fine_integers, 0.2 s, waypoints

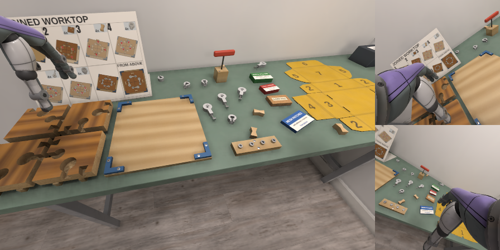R 277 -417 284, 0 0 -100, 99 -17 0, 96, tips 15 -12 123, 21 106 124, 4 106 125, -13 107 122. L 474 192 216, -1 0 -100, -100 0 1, 93, tips 15 7 125, 24 -101 125, 6 -102 125, -10 -40 65. Base. Head -11 49. Camera 185 -15 378, 65 -13 -75, -19 -98 0
27728,-41711,28350,24029,20228,15,9600,1502,-1211,12304,2110,10571,12422,396,10638,12530,-1254,10677,12160,47449,19161,21609,22174,-22188,-49,9290,1512,665,12451,2373,-10081,12544,610,-10169,12487,-1024,-3992,6544,0,0,0,-1951,8482

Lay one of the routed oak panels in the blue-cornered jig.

27727,-41722,28350,24031,20227,13,9600,1492,-1200,12307,2113,10562,12425,393,10631,12533,-1256,10666,12164,52047,21208,17309,22111,-22320,65,9475,1520,811,12400,2370,-10132,12527,607,-10173,12454,-1024,-3994,6548,1,0,0,-1951,8482
